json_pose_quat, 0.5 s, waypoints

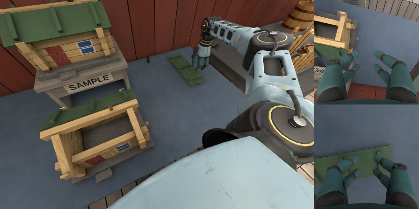R 478 -597 870, 0 1 -100, -93 37 1, 30, tips 18 -23 131, 19 23 131, -19 23 131, -19 -23 131. L 419 255 1111, 0 -1 -100, -3 100 -1, 33, tips 19 25 131, 19 -24 131, -19 -25 131, -19 24 131. Base. Camera 113 -43 1338, 47 -33 -82, -57 -82 0
{"right": {"position": [0.478, -0.597, 0.870], "rotation": [0.002, -0.563, 0.827, 0.004], "gripper": 0.030, "thumb": [0.018, -0.023, 0.131], "index": [0.019, 0.023, 0.131], "middle": [-0.019, 0.023, 0.131], "ring": [-0.019, -0.023, 0.131]}, "left": {"position": [0.419, 0.255, 1.111], "rotation": [0.001, -0.014, 1.000, -0.003], "gripper": 0.033, "thumb": [0.019, 0.025, 0.131], "index": [0.019, -0.024, 0.131], "middle": [-0.019, -0.025, 0.131], "ring": [-0.019, 0.024, 0.131]}, "base": [0.000, 0.000, 0.000]}

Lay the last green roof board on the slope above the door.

{"right": {"position": [0.479, -0.599, 0.859], "rotation": [0.000, -0.563, 0.827, 0.000]}, "left": {"thumb": [0.019, 0.024, 0.131]}}
